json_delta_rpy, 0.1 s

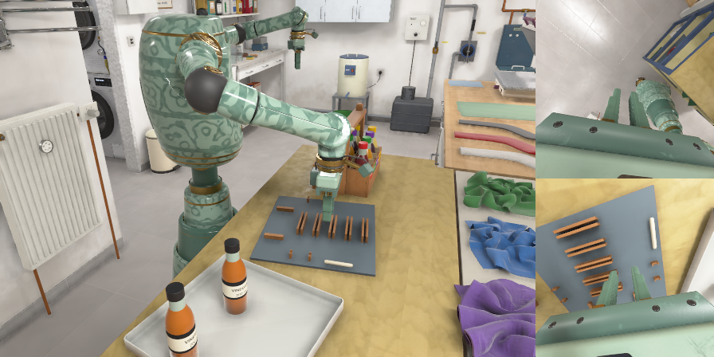R 357 -527 963, 0 0 -100, -35 -94 0, 24. L 414 494 1160, 0 0 -100, 3 -100 0, 16. Base. Camera 166 -1339 1440, 5 91 -42, 100 -6 -2

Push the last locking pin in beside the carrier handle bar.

{"right": {"position": {"x": -2.6, "y": -18.6, "z": -11.8}, "rotation": {"roll": 0.3, "pitch": 0.2, "yaw": 0.7}}}
